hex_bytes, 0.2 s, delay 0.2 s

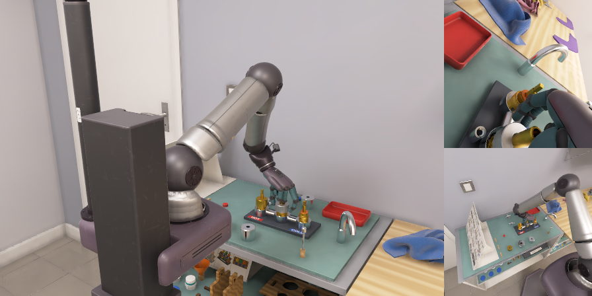R 205 639 1293, 0 100 0, 77 0 -63, 57, tips 15 11 125, 24 83 125, 6 82 126, -10 40 63, -22 39 57. Base. Camera 724, 0 32 95, 100 1 0

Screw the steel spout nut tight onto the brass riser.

80D8017F67F680230869880080080080080080080080080080080080F800800800800800800
